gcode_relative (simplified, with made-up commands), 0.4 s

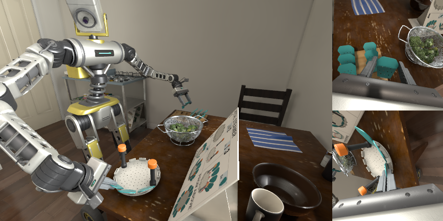R 455 -328 70, 3 65 -76, -3 -76 -65, 1. L 428 371 146, 66 -25 -71, -34 -94 2, 57. Base. Camera 796 -573 484, -46 81 -37, 87 49 1

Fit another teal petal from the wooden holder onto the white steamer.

T1 G91 G1 X0.2 Y-0.1 Z-0.9 A0.0 B0.0 C0.0 S28.4
T2 G91 G1 X0.0 Y0.0 Z0.0 A0.0 B0.0 C0.0 S51.8
